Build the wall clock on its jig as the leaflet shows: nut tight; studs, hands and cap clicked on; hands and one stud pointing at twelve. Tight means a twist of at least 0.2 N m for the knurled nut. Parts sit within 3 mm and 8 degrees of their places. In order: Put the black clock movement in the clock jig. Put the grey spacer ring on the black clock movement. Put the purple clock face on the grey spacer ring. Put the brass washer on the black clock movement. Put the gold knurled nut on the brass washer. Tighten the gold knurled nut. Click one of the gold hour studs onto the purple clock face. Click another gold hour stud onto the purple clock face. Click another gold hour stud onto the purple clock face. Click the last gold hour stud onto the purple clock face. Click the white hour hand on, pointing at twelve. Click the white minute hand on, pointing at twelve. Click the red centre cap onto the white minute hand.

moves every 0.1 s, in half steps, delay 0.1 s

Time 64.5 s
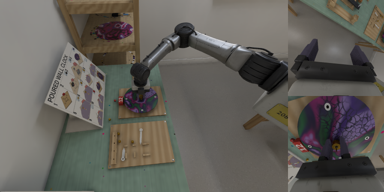C552 R500655373500600500600500508023e558591427 L601598204442581502470476592094e691601171

R500502500500508500500
R503502499500546500500
R503502499502586501500
R504502498500604500500
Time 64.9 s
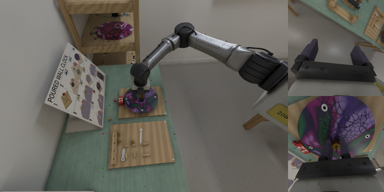C552 R500655373500600500599500484023e558591427 L601598204442581502470476592094e691601171

R504502498500608500500
R502502497500610500500
R502502497500610500500e501504498
R500502496500608500500
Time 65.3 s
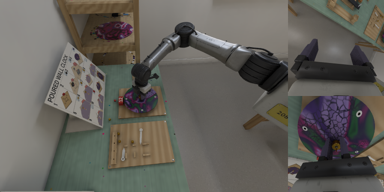C552 R501655372500600500556500417023e559591427 L601598204442581502470476592094e691601171

R500502496500608500500
R499502495500610500500
R498502496500610500500
R495502497500608500500
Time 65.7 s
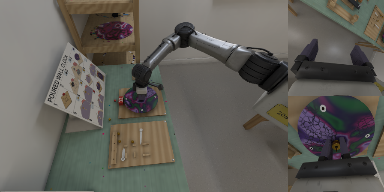C552 R501655371500600500478500403023e558590427 L601598204442581502470476592094e691601171

R495502497500608500500e497502493
R494502499500608500500
R494502499500610500500
R493502500500610500500
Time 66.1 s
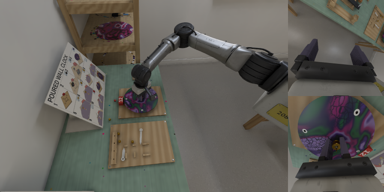C552 R500655370500600499414500449023e557590426 L601598204442581502470476592094e691601171

R495502501500608500500
R493502503500608500500
R495502504500602500513
R496502502500564500500
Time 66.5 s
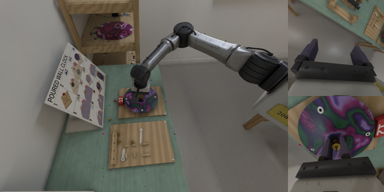C552 R499655370500600499404500528023e557590426 L601598204442581502470476592094e691601171

hold
hold
R500500500500500500500
R500500500
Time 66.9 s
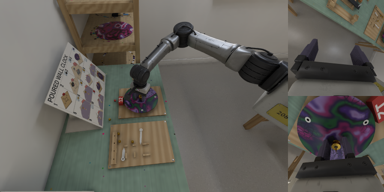C552 R499655370500600500411500546036e556590425 L601598204442581502470476592094e691601171

R500500500500492500500
R500500500500450500500e503506499
R500500500500406500500
R502500501500388500500
